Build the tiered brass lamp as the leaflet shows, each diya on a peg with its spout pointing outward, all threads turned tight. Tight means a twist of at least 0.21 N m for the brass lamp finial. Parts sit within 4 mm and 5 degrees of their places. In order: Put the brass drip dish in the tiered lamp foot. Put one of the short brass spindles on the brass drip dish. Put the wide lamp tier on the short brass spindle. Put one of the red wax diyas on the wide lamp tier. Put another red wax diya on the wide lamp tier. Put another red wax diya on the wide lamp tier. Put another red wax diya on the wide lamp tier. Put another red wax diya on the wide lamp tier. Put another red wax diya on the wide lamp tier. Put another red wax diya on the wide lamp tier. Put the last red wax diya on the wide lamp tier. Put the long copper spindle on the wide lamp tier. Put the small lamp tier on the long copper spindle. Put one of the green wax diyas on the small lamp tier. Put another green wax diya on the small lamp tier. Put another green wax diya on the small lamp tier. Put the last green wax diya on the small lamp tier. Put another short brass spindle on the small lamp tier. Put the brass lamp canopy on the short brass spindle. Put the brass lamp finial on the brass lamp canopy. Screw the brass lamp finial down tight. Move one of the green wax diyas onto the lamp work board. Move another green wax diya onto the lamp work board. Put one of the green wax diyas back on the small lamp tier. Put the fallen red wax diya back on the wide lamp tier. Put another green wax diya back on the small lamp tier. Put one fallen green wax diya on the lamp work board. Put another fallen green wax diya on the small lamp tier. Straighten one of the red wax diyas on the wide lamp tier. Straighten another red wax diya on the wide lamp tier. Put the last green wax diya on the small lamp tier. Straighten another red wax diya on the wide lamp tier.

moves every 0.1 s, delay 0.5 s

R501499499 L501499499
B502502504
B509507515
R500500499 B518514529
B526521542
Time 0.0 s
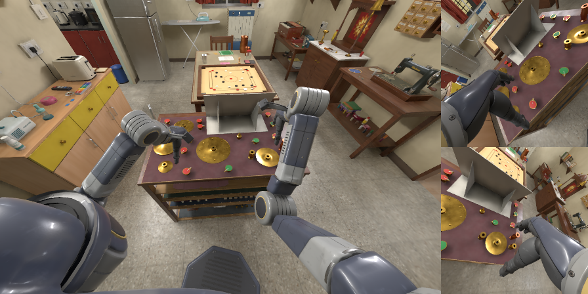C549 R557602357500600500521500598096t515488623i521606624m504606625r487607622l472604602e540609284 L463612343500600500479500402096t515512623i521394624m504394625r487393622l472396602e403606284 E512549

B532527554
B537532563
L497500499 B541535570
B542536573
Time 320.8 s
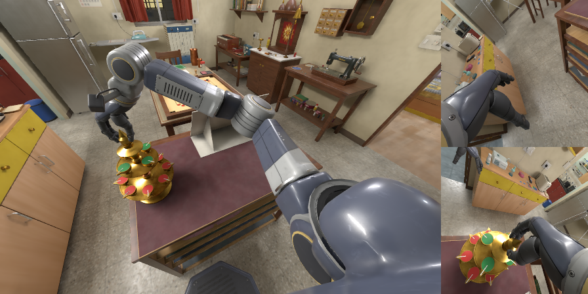C545 R426576336500600500403500523024t514527624i524566625m507567625r491540561l479540555e523555334 L333615261500600500549500413096t515512623i521394624m504394625r487393622l472396602e392601189 E475545

R502499498500519500500t504515496r499501499l500501499
R502499498500507500500
hold
Rr500501499l500501499
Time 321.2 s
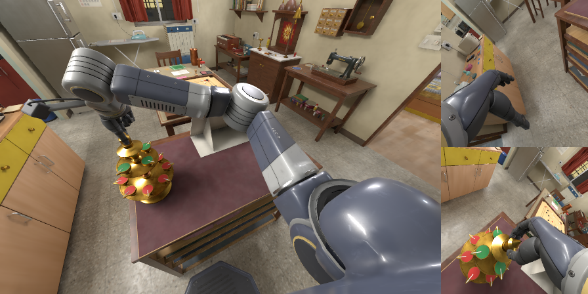C545 R426576336500600500446500584024t514527624i524566625m507566625r491540558l479540553e516547330 L333615261500600500549500413096t515512623i521394624m504394625r487393622l472396602e392601189 E475545

R501499499t502512497i499491498m499494498
R501499499500491500500t501505499i499496499m500497499e506499503
R501499499500480500500t500499500i500501500m500501500r500499501l500499501
R502499499500466500500t500498500i500502500m501502500
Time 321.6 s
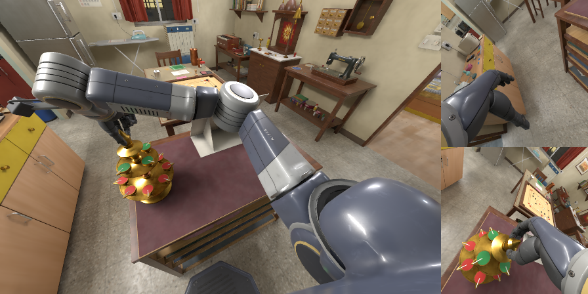C545 R426576335500600500467499595024t515527624i524566626m507566625r490541557l478541552e510544327 L333615261500600500549500413096t515512623i521394624m504394625r487393622l472396602e392601189 E475545

R502500499500454500500t500497500i500503500m500503500e529518515
R502500500500449500500t500496500i500504500m500504500
R502499500500448500500t500496500i500505500m500504500r500500502l501499502
R502499501500449500500i500503500r500500506l501498503e504520503
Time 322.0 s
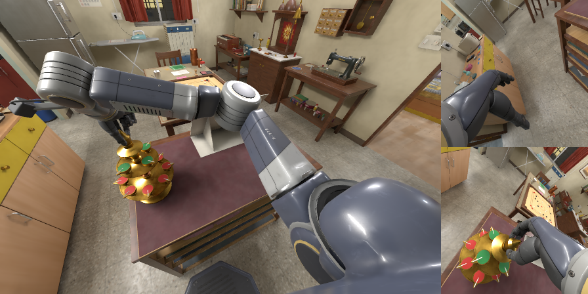C545 R426576336500600500454500589026t516526625i524567626m506567625r490542556l478542551e513545329 L333615261500600500549500413096t515512623i521394624m504394625r487393622l472396602e392601190 E475545

R502499501500449501500m500501500l501498503
R501499501500449501500r500500503l500499505
R501500500500448500500t499503500i500497500m500499500r500500504l500500505e469500488
R502500499501455500500t499506500i500493500m500490500
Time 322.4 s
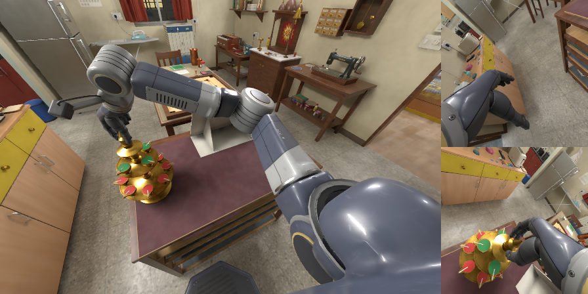C545 R426575335500600500411500545032t516523625i524570626m506571625r490541557l478541552e521551333 L333615261500600500549500413096t515512623i521394624m504394625r487393622l472396602e391601190 E475545

R502499499501466501500m500490500
R502500500501480500500t500505500i500493500m500495500
Rt500502499i499498499
R503500500500506500500t500508498i499496499m500498499r500500499l501500499
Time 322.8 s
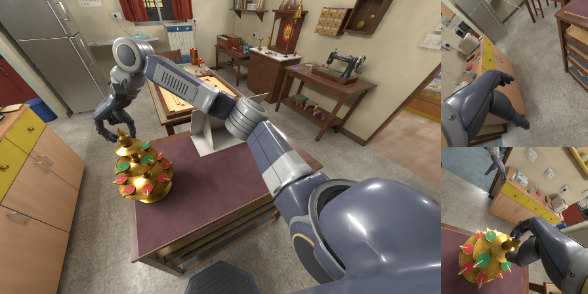C545 R426574336500600499404500471037t516521625i524573626m506573625r490541563l479539557e519557333 L333614261500600500549500413096t515512623i521394624m504394625r487393622l472396602e391600189 E475545

R503499500500519500500t500512497i499495498m500496498r500500497l501500497e519506511
R503499500500533500500t501511498
R502499499500545500500i499494499m500494498r500500497
R502499499500550501500t502511497i499493498r500500497l501500497e530498511
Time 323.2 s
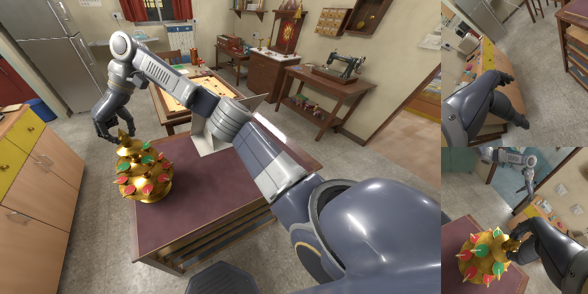C545 R426574336500600500425500433027t515525625i524566626m506566626r490540566l478539560e507553327 L333614261500600500549500413096t515512623i521394624m504394625r487393622l472396602e392601190 E475545

R502499498500551501500t502513497i499492498m499492497
R502500498500551500500t502514496r500500497
R501500498499552500500i498491498r500500497l500500498
R501499498499553500500t503513497l500500498e483475491
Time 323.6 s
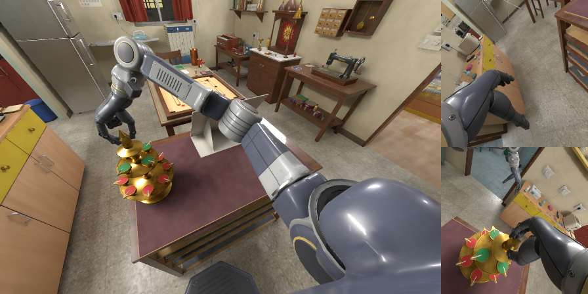C545 R426576336500600500407500464025t514527624i524567626m507567625r490540563l479539557e515557331 L333615261500600500549500413096t515512623i521394624m504394625r487393622l472396602e392601189 E475545

R501499498500553500500r499501498l500500498
R501499499500546500500
R501499499500535500500
R501499498500522500500i499492498r500501499l500501499e482492489
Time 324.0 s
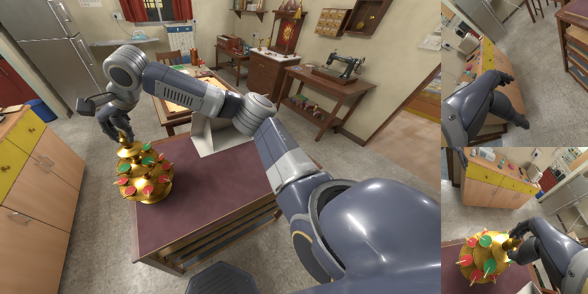C545 R426576336500600500412500547024t514527624i525566626m506566625r491540559l479539554e523552333 L333616261500600500549500413096t515512623i521394624m504394625r487393622l472396602e392601189 E475545

R501499498500510500500
Rt503512497i499493498m500494498r500501499
Rt504513497r500501499l500501499
Rt503511497i499494498
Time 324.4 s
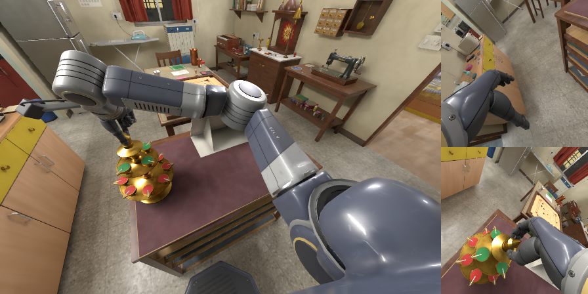C545 R426576336500600500455500589024t514527624i524566626m506566625r490541558l479539553e515545329 L333615261500600500549500413096t515512623i521394624m504394625r487393622l472396602e392601190 E475545

R501499499500492500500t502505499i499497499m500497499
R501499499500481500500t500499500i500500501m500500499r500499501l500499501
R502499499500468500500t500498500i500502500m500502500
R502500499499455500500t499497500i500503500m500503500e529516515
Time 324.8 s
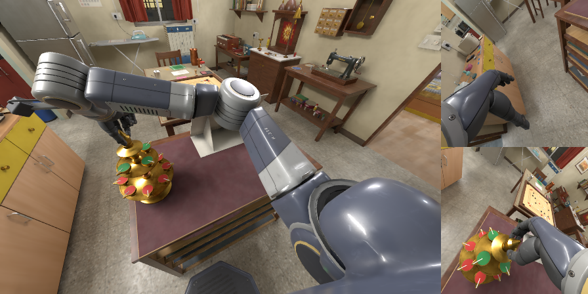C545 R426576335499600500468500595024t514527624i524566626m506566625r490542557l479540552e510543326 L333615261500600500549500413096t515512623i521394624m504394625r487393622l472396602e392601189 E475545

R502500499500448500500t499496500i500504499m500504500
R502499500500447501500t500496500i500505500m500504500r500500502l501500502
R502499501500449501500t501498500r500498503l501499504e507522505
R502499501500450500500i500502500m501501500r500499506l501499503
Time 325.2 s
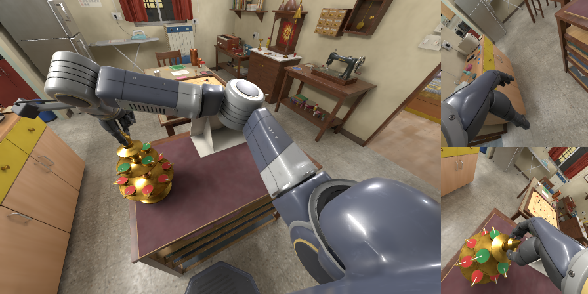C545 R426576336500600500450500587027t514525624i524567626m505567625r490542557l478541551e513544328 L333615261500600500549500413096t515512623i521394624m504394625r487393622l472396602e392601190 E475545

R502500501501449500500
R501501500501448500500l500500502
R501499500501451501500r500500502
R501499499500460501500r500500502
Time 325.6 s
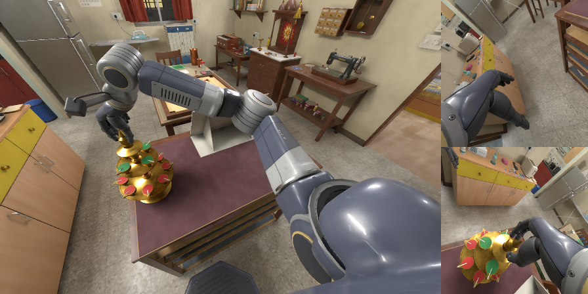C545 R426575335500600500404500529035t514521624i524572626m505571625r490541558l478540553e523552334 L333615261500600500549500413096t515512623i521394624m504394625r487393622l472396602e391601190 E475545

R502499499500472500500r500500502l500500502
R503499499501486500500
R503499500
Rl501500501
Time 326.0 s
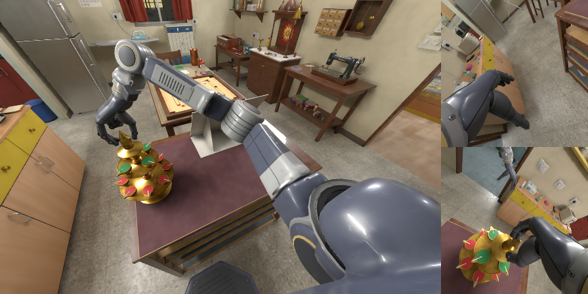C545 R426577336500600500411500455036t514521624i524573626m506572625r490540563l479539556e516558332 L333616261500600500549500413096t515512623i521394624m504394625r487393622l472396602e392602189 E475545

hold
hold
R501500499500500500500
R502500498t501504500i499495500m500496500
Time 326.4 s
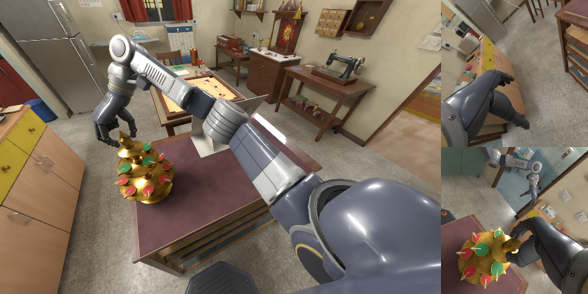C545 R426576336500600500431500427036t514521624i524573626m506572625r490540565l478539558e505554326 L333616261500600500549500413096t515512623i521394624m504394625r487393622l472396602e392602190 E475545

Rt501512500i499487500m500488500
hold
Rt500502499i500499499m500500499
R502500500t502517494i499494496m499495496r500501498l500500499
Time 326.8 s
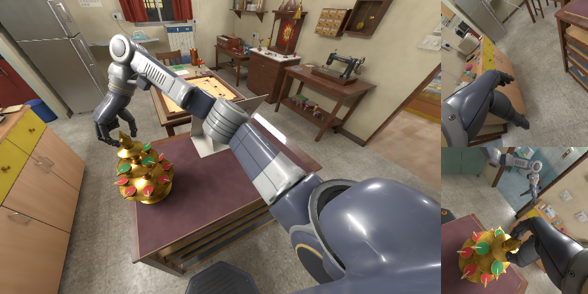C545 R426576336500600500431500428036t514521624i524573626m506572625r490540566l479539559e505553326 L333616261500600500549500413096t515512623i521394624m504394625r487393622l472396602e392602189 E475545

Rt504531487i498487494m499488493r500500497l500500497
R502499499500501500500t504537483i497481493m499483492
R502499498500509500500t504535485r500500497
R501498498500518500500t504535484i497479493m499482492r500500497l501501498e520506511
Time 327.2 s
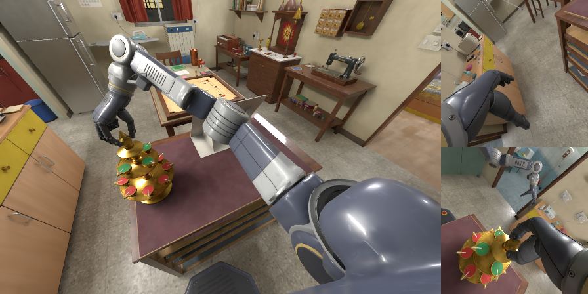C545 R426576336500600500431500428026t515525625i524566627m507566626r490540566l479539559e505554326 L333616261500600500549500413096t515512623i521394624m504394625r487393622l472396602e392602190 E475545

R502498498500529501500l501501498
R502499498500536501500t505536484m500483493r500500497l501501498
R502499499500532501500l500500498
R501499499500524500500
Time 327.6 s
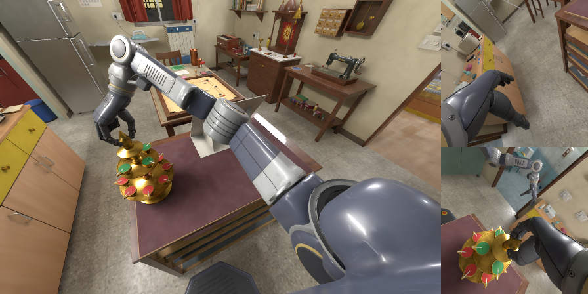C545 R426577336500600500429500429023t515528623i524567625m506566624r490540563l479539556e505554326 L333616261500600500549500413096t515512623i521394624m504394625r487393622l472396602e392602189 E475545

R501499498499513500500r499501498l500500498
hold
hold
R501499498500500500500r500501498l500501499
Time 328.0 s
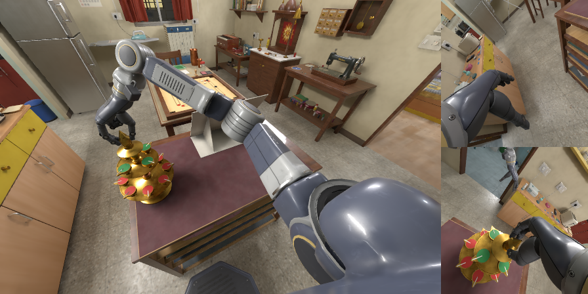C545 R426577336500600500406500466023t515529624i524567625m505566624r491540560l479540554e516558332 L333616261500600500549500413096t515512623i521394624m504394625r487393622l472396602e392601189 E475545

hold
hold
R501499499500508500500e504494501
R501499498500519500500r500502499l500501500
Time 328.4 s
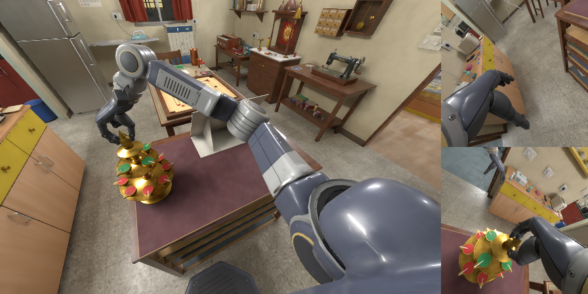C545 R426577336500600500402500482023t514528624i524566625m506566624r490541556l478541551e520558333 L333616261500600500549500413096t515512623i521394624m504394625r487393622l472396602e392601189 E475545

R501499498500530500500
R501499498500536500500
R501499498500532500500
R501499498500524500500
R501499498500513500500
hold
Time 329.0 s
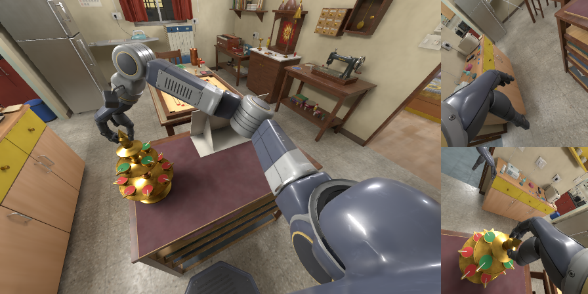C545 R426576336500600500400500501023t514528624i524566625m506566624r490542556l478541551e522556334 L333615261500600500549500413096t515512623i521394624m504394625r487393622l472396602e391601189 E475545

hold
R501499499500509500500
R501499498500519500500e493487496
R501499498500529500500
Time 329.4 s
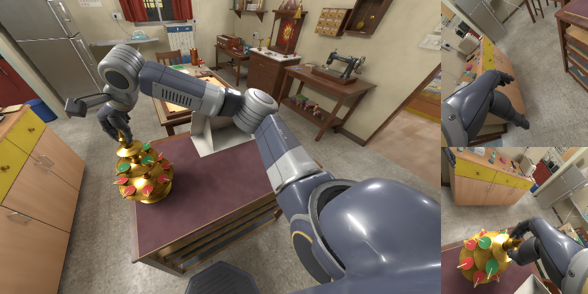C545 R426576336500600500409500542023t514528624i524566625m506566625r490543555l478542551e524551334 L333615261500600500549500413096t515512623i521394624m504394625r487393622l472396602e391601189 E475545

R501499498500536500500
R501499498500533500500
R501499498500524500500
R501499499500513500500t507536484m499482492
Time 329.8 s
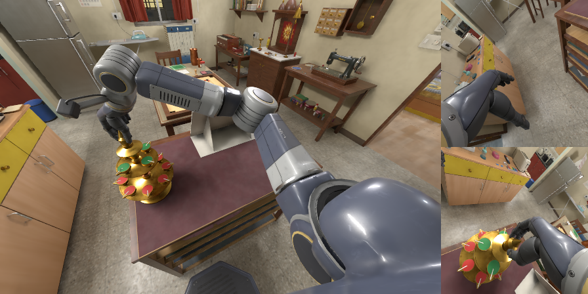C545 R426576335500600500416500555023t514528624i524566625m506566625r490543555l478542551e522549333 L333615261500600500549500413096t515512623i521394624m504394625r487393622l472396602e391601189 E475545

hold
hold
hold
R501499499500511500500e490493494
